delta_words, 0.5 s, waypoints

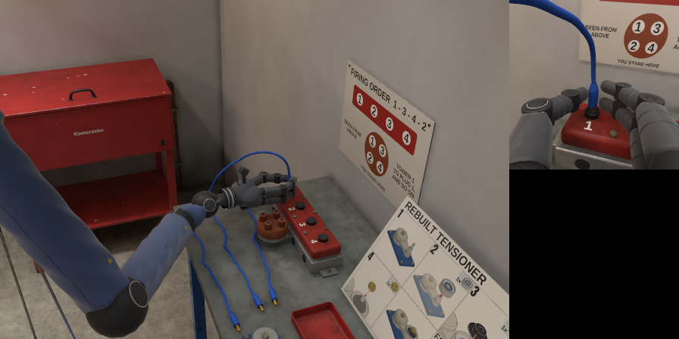R 100 887 1318, 88 3 47, 47 -5 -88, 17, tips 0 -21 177, 15 19 178, -15 19 178. Base. Camera 1865, 0 54 84, 100 -1 0

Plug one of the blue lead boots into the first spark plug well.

R right 4 up 4 away 1 tipnear 1 tipleft 8 close 9t500503500i500495500m500495500
